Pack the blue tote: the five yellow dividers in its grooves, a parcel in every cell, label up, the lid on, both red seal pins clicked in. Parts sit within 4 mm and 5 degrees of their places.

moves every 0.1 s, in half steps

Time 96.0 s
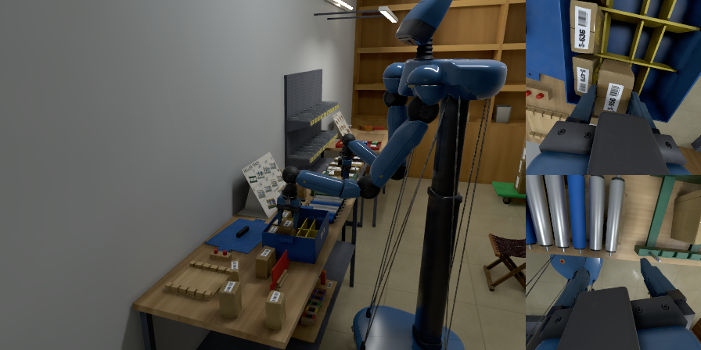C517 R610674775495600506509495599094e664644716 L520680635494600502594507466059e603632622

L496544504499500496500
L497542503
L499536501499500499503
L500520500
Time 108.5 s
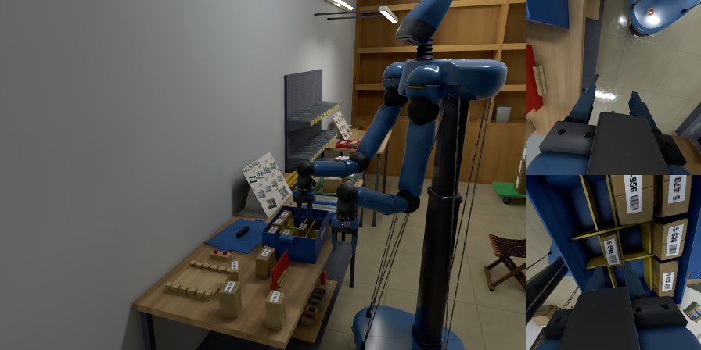C517 R542680658500600500408500539039e611628697 L571680578500600500594500466062e640644612

R535500600500520500500
R538502602501522499500
R538502602501522499500
R538500602501522499500
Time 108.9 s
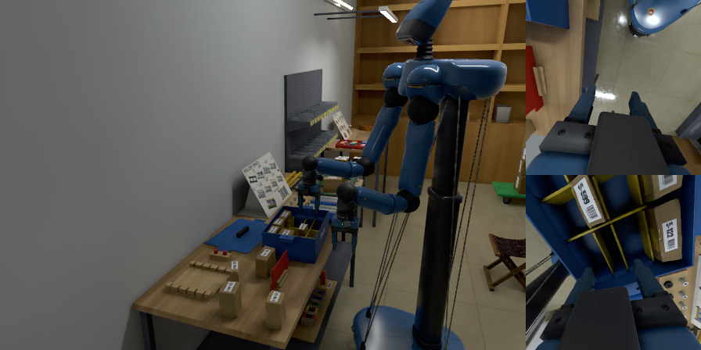C517 R550680681500600500415500553073e623636710 L571680578500600500594500466062e640644612

R538500602501522499500
R537500601500522500500
R537500601500522500500
R538500602501522499500
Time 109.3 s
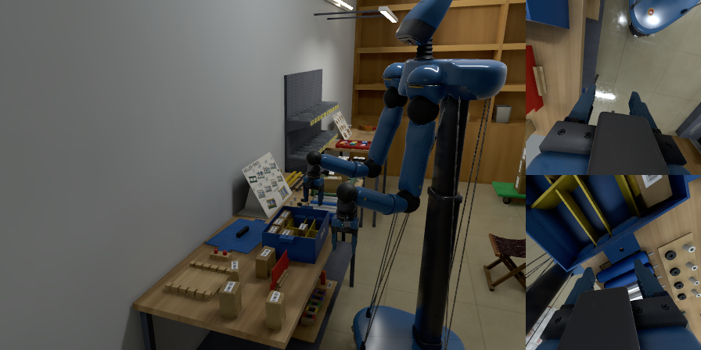C517 R558680703500600499426500567073e634641719 L571680578500600500594500466062e640644612

R538500602501520499500
R537502601501520499500
R537502601503522500500
R538500602503522500500
